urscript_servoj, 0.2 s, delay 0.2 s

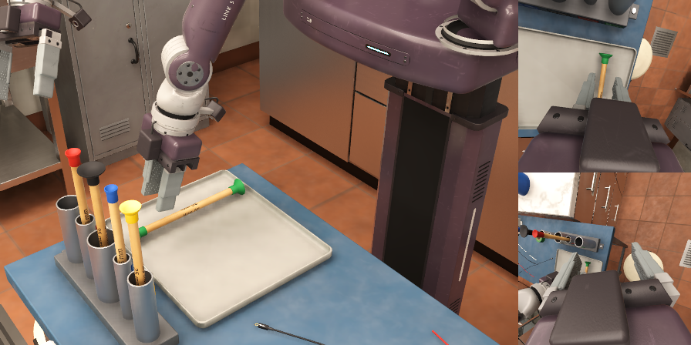R joints 12 40 22 68 55 39 -69, 642 -191 1095, 45 43 -78, 36 -89 -28, 94. L joints -25 51 21 79 -1 14 25, 520 -27 939, 24 -11 -97, -3 -99 10, 34. Torso joints 832. Base. Camera 922 736 1554, -51 -65 -56, -78 62 -1
servoj([0.2012, 0.7055, 0.3776, 1.1925, 0.9553, 0.6772, -1.2123]) # right
rq_move(0) # right
servoj([-0.4401, 0.8822, 0.3611, 1.3871, -0.0121, 0.2435, 0.4319]) # left
rq_move(162) # left
set_torso([0.832])
set_base([0.000, 0.000, 0.0000])

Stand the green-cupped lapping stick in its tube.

servoj([-0.4566, 0.9777, 0.2950, 1.2824, 0.0005, 0.4669, 0.4670]) # left
set_base([0.000, 0.000, 0.0002])
